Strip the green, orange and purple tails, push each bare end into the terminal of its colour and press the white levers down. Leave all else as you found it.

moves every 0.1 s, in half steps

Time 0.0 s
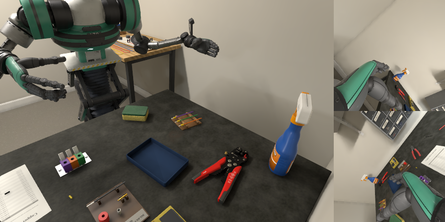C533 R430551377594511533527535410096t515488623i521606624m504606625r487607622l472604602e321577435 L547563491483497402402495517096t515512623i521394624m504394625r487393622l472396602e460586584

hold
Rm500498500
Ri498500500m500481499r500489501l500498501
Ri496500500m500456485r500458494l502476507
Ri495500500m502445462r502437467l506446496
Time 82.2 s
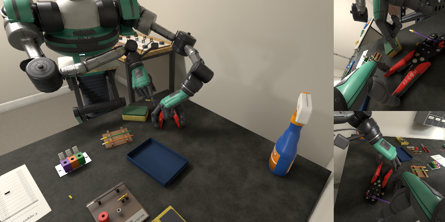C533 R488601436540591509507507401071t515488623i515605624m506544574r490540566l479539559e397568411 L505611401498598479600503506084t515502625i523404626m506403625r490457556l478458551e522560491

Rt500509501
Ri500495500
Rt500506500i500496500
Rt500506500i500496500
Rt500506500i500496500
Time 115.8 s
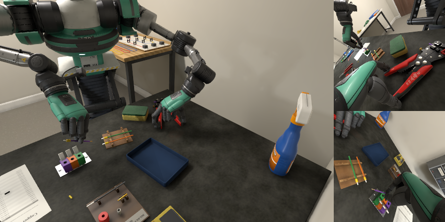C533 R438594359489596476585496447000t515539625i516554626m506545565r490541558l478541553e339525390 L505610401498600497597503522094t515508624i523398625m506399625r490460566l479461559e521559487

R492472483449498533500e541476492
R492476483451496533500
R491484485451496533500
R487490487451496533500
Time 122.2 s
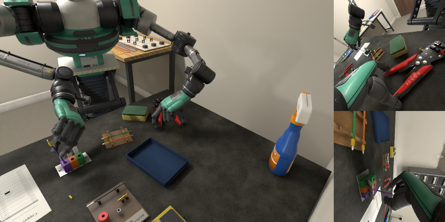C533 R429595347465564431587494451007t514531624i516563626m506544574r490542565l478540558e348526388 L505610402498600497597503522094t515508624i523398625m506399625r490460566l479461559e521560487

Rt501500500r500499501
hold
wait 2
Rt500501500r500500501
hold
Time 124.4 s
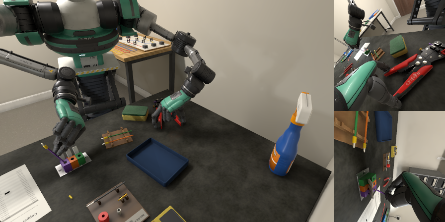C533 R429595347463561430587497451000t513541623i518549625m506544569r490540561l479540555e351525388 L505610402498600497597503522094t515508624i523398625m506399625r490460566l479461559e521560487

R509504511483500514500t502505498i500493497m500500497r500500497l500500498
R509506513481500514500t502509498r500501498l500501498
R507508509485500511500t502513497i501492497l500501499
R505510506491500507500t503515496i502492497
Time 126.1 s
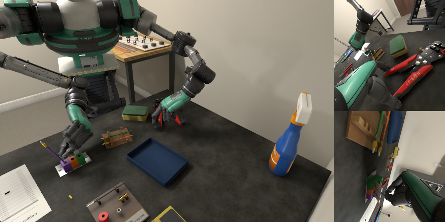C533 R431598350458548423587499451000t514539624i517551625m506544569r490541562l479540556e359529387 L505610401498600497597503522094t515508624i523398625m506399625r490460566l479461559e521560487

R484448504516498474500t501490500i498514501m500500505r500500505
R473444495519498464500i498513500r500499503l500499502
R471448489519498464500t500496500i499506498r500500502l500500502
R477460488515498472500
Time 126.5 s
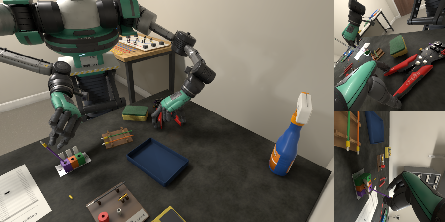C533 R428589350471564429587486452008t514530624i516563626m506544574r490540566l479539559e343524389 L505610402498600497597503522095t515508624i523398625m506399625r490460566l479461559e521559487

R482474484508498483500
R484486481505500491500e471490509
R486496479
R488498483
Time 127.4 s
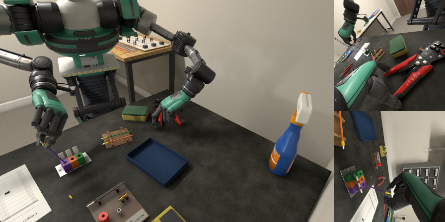C533 R424585345477570433585482451008t515531624i515563625m506544574r490540566l479539560e335523391 L505610402498600497597503522094t515508624i523398625m506399625r490460566l479461559e521560487

hold
R502498500
Rt501502500i500499500
Rt500504500i500497500
hold
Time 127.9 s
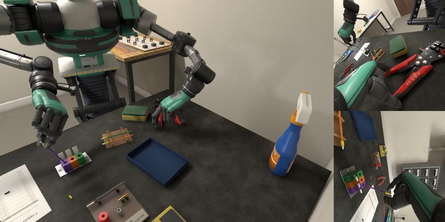C533 R424585345477570432585482451004t515533624i516562625m506544574r490540566l479539560e335523391 L505610402498600497597503522094t515508624i523398625m506399625r490460566l479461559e521560487

Rt500504500i500497500
Rt500503500i500497500
Rt500503500i500497500
Rt500503500i500497500
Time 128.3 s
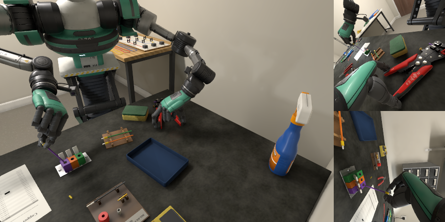C533 R424585345477570432585482451000t515537624i516558625m506544574r490540566l479539560e335523391 L505610402498600497597503522094t515508624i523398625m506399625r490460566l479461559e521560487

Rt500503500i500497500
Rt500504500i500496500
Rt501505498i501495498
Rt502516494i503484493m500500497r500500497l500500498
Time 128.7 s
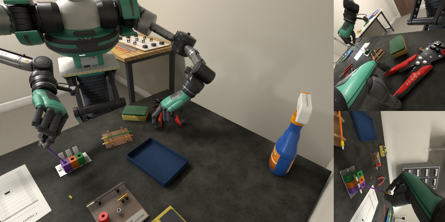C533 R424585345477570432585482451000t515539624i516556625m506544574r490540566l479539560e335523391 L505610402498600497597503522094t515508624i523398625m506399625r490460566l479461559e521560487

R500500498t503526487i505474486
Rt503528486i505472486m500500497r500500497l501500497
Ri505473486m500500497r499500497l501501497
R502498502t505521489i504479488m500500497
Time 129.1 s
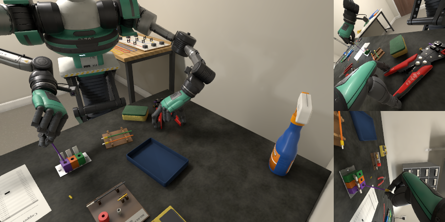C533 R424585345477570432585482451000t509550619i519544621m506544570r490540562l479540556e335523391 L505610402498600497597503522094t515508624i523398625m506399625r490460566l479461559e521560487

R507498505495500507500m500500497r500500497l500500498
R511498509491500513500t506491506i498511506m500500505r500500505l500499504
R517498510490498517500
R519498510488500521500i498510506
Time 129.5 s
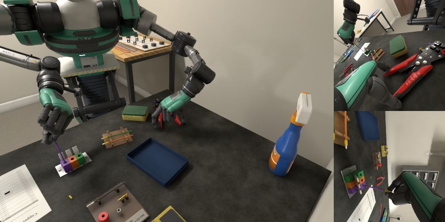C533 R426585346471564428587487453000t508548621i518546623m506544574r490540565l479539559e340522390 L505610402498600497597503522094t515508624i523398625m506399625r490460566l479461559e521560487

R519498512486500523500t507498501i499503501m500500501r500500501
R519500514486500523500t509511496i502490495m500500498r500500498l500501498
R517502512488500519500t509516493i503485492m500500497r500500497l501500497
R515502509490500517500t508510497i500491496m500500497r500500497l501500497e542496496
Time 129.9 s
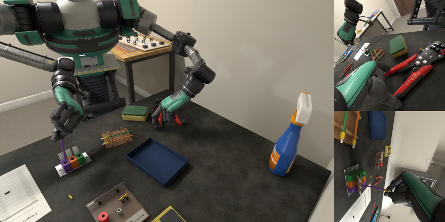C533 R430585348462552423588496453000t510552620i520542621m506544572r490540564l479539557e350522388 L505610402498600497597503522094t515508624i523398625m506399625r490460566l479461559e521560487

R511504507493500511500t506504499i499497499m500500497r500500497l501501497e534492499
R504506504497500506500m500500497r500500497l501500497e522498500
R500510502498500502500m500500497r500500497l500500498
R500510500m500500497r500500497l500500498
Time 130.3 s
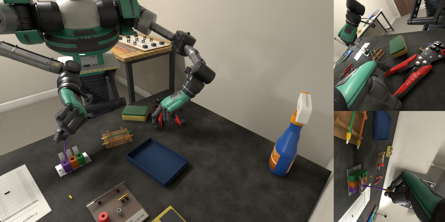C533 R431586349460548422589498454000t509551620i520543622m506545569r490540560l479539554e354521388 L505610402498600497597503522094t515508624i523398625m506399625r490460566l479461559e521559487

R500506500m500500497l500500498
Rm500500497r500501498l500501498
Rm500500497r500501498
Rm500500497
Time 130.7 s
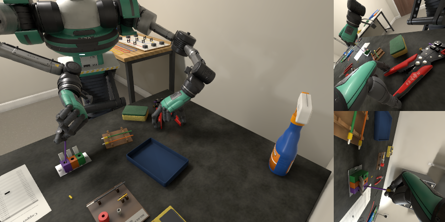C533 R431586349460548422589498454000t509551620i520543622m506545566r490541557l479540552e354522388 L505610402498600497597503522094t515508624i523398625m506399625r490460566l479461559e521559487

Rm500500497r499501499l500501499
hold
Rm500500498r500501499l500501499
R500492500
R498474498t506498501i498502500m500499502r500500502l500499501
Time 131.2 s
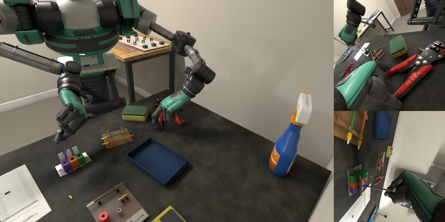C533 R431586349460548422589498454000t509551620i520543622m506546563r490542556l478542551e354522388 L505610402498600497597503522094t515508624i523398625m506399625r490460566l479461559e521559487

R500460496503500494500t506491503i498508502m500499505r500499504l501499503
R502462496508500479500t506481504i497517504m500497508r500498508l500499506
R506472495513500465500t506476504i496524504m500499508r500499505l500499504
R508482497518500456500t506476504i496524504m500500506e452506507
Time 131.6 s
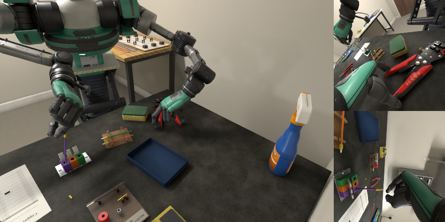C533 R432579348469559425587486453004t513533624i516560625m506543572r490540563l478540556e348520388 L505610402498600497597503522094t515508624i523398625m506399625r490460566l479461559e521559487

R508490497519500452500t504486501i498515501m500500502r500500502l500500502e457510508
R510494497519502452500m500500501
R508498497519502452500r500500502
R508500497519500450500l501500501
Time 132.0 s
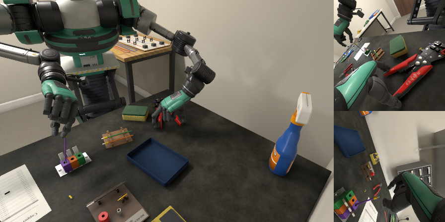C533 R435579348492576435578465449017t515524624i515569626m506544574r490540565l478540558e339523390 L505610402498600497597503522094t515508624i523398625m506399625r490460566l479461559e521559487

R506500495519500452500r500500501
R506500495518500454500
R506500495516500458500l500499501e471522511
R506502497511500469500
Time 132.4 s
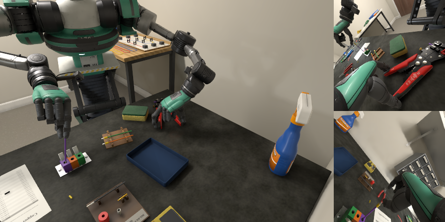C533 R437579347516582445565449443017t515524624i515569626m506544574r490540566l479539559e331529392 L505610402498600497597503522094t515508624i523398625m506399625r490460566l479461559e521559487

R504500500508500479500
hold
R500500500502500496500
hold
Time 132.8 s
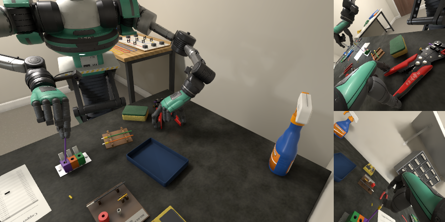C533 R437579347522582447561446442017t515524624i515569626m506544574r490540566l478539559e329530393 L505610402498600497597503522094t515508624i523398625m506399625r490460566l479461559e521559487

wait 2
Rt503501501i500503500m500500501
Rt526513498i500519500m499501513r500500502l501500501
Rt546533487i501546492m497523542r498507531l501498511
Rt547551470i505558480m496573546r494546554l493518538
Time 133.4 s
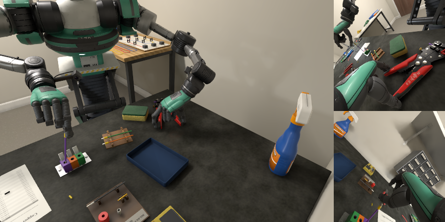C533 R437579347522582447561446442017t542537622i515592625m505546594r491539575l479538563e329531393 L505610402498600497597503522094t515508624i523398625m506399625r490460566l479461559e521559487

Rt522559458i508547476m498602513r490591535l481560539
Rt494550462i509527481m501579487r491592500l480581512
Rt486530477i507512489m502536481r499552483l488559490
Rt488512492i504506494m501510492r502521485l496527483
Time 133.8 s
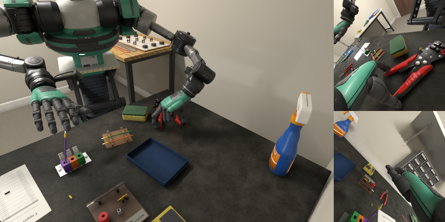C533 R437579347522582447561446442028t561601575i525640600m504647608r480636606l460614594e329531393 L505610402498600497597503522094t515508624i523398625m506399625r490460566l479461559e521559487

Rt494503499m500505495r503508492l501509492
R500508502t499500500m500505496r501505494
R500526502r500502497l501502498
R500548504t499500500r500503497
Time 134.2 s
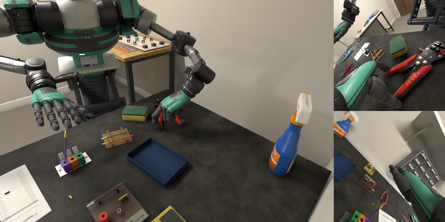C533 R437581347522582447561446442030t557603574i527643597m504654602r482642601l460622586e330532393 L505610402498600497597503522094t515508624i523398625m506399625r490460566l479461559e521559487

R502562504t499501500e514524495
R502562504r500503496
R500550502r500502497
R500534504r500500499
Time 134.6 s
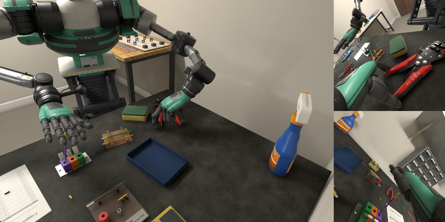C533 R438593348522582447561446442029t556604574i527643597m504654602r482646597l460623585e332537392 L505610401498600497597503522094t515508624i523398625m506399625r490460566l479461559e521559487

R500516502t500499500r500499501
Rr500499501
Rt500500501
hold
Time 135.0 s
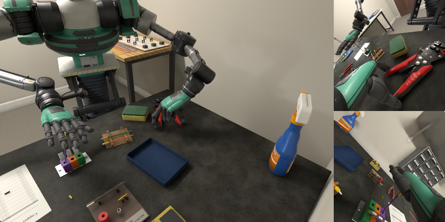C533 R438595348522582447561446442030t555604574i527643597m504654602r482645597l460623585e333538392 L505610402498600497597503522094t515508624i523398625m506399625r490460566l479461559e521559487

hold
R502506496
R505512489
R505514489
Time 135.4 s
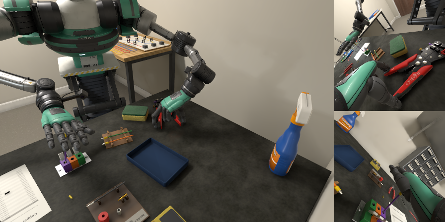C533 R438597347522582447561446442030t555604575i527643597m504654602r482645597l460623585e333539392 L505610402498600497597503522094t515508624i523398625m506399625r490460566l479461559e521559487

R501510494
R500508498
R500508498
R500510498
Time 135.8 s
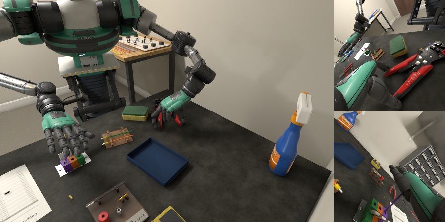C533 R439599346522582447561446442030t555604575i527643597m504654602r482645597l460623585e334540392 L505610402498600497597503522094t515508624i523398625m506399625r490460566l479461559e521559487

R498510498
hold
hold
hold
R500502500
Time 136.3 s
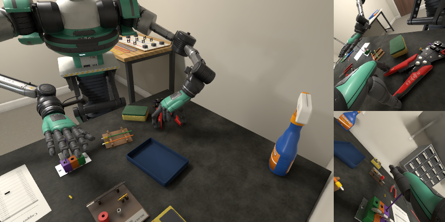C533 R438600346522582447561446442030t555604575i527643597m504654602r482645597l460623585e334541392 L505610402498600497597503522094t515508624i523398625m506399625r490460566l479461559e521559487

R500504498
R500506498
R500504498
hold
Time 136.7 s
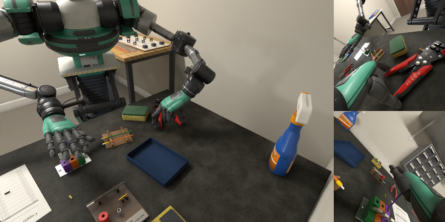C533 R438601345522582447561446442030t555604575i527643597m504654602r482645597l460623585e334541392 L505610402498600497597503522094t515508624i523398625m506399625r490460566l479461559e521559487

hold
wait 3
R495500494506500497500
R491500489512500495500
R488500483519500490500e486486503
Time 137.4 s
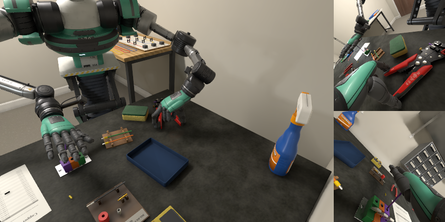C533 R438601345523583449560447440030t555604575i527643597m504654602r482645597l460623585e333541392 L505610402498600497597503522094t515508624i523398625m506399625r490460566l479461559e521559487

R488500483523500488500
R488502483521500490500
R491504485517500492500
R495502492510500495500
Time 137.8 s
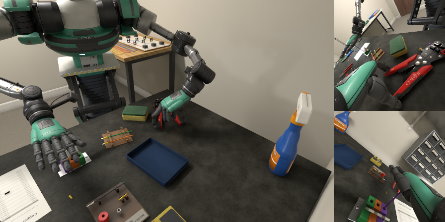C533 R436601342529588463557453433030t555604575i527643597m504654602r482645597l460623585e331538393 L505610402498600497597503522094t515508624i523398625m506399625r490460566l479461559e521559487

R498502496
hold
hold
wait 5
R500506502
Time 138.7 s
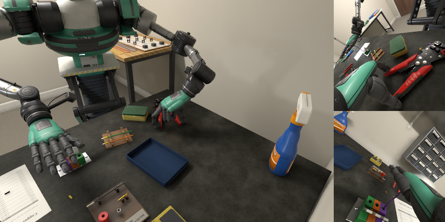C533 R436601341530588464556453432030t555604575i527643597m504654602r482645597l460623585e330538393 L505610402498600497597503522094t515508624i523398625m506399625r490460566l479461559e521559487

R498508502
R498508502
R500510500
R500512500
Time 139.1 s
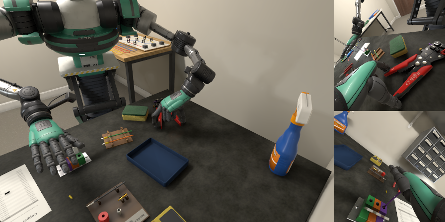C533 R435602341530589464556453432030t555604575i527643597m504654602r482645597l460623585e330538393 L505610402498600497597503522094t515508624i523398625m506399625r490460566l479461559e521559487

R500512500
R500510500
hold
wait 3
R500510500
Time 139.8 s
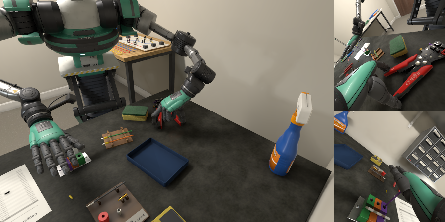C533 R435603341530589464556454432030t555604575i527643597m504654602r482645597l460623585e331539393 L505610402498600497597503522094t515508624i523398625m506399625r490460566l479461559e521559487

R500512500
R500514502
R500514502
R500516500
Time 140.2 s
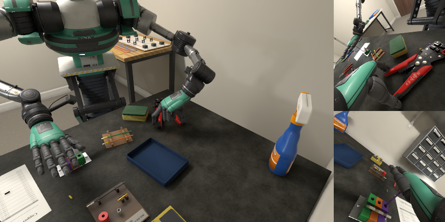C533 R435604341530589464556454432030t555604575i527643597m504654602r482645597l460623585e331539393 L505610402498600497597503522094t515508624i523398625m506399625r490460566l479461559e521559487

R500514500
hold
hold
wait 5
R500510500
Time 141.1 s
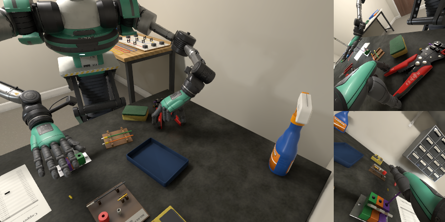C533 R435605341530589464556454432030t555604575i527643597m504654602r482645597l460623585e331540393 L505610402498600497597503522094t515508624i523398625m506399625r490460566l479461559e521559487

R500514500
R500514502
R500514502
hold
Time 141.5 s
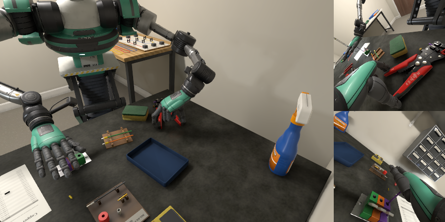C533 R435606341530588464556453432030t555604575i527643597m504654602r482645597l460623585e331541393 L505610402498600497597503522094t515508624i523398625m506399625r490460566l479461559e521559487

R500512500
hold
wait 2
R500490502
R503468506502500498500
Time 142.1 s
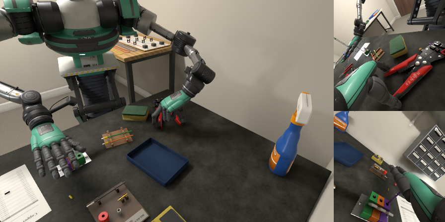C533 R435605342529589465557454432030t555604575i527643597m504654602r482645597l460623585e331540393 L505610402498600497597503522094t515508624i523398625m506399625r490460566l479461559e521559487

R516452519508502495500e500470496
R530448539516504494500
R544454564527504493500
R552466577537506492500
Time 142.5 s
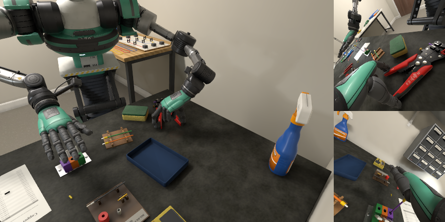C533 R441596349532591474553460426030t555604575i527643597m504654602r482645597l460623585e332534392 L505610402498600497597503522094t515508624i523398625m506399625r490460566l479461559e521559487

R556482579545508492500
R553498575549510489500e539488486
R549512568551508489500
R542518560547508489500
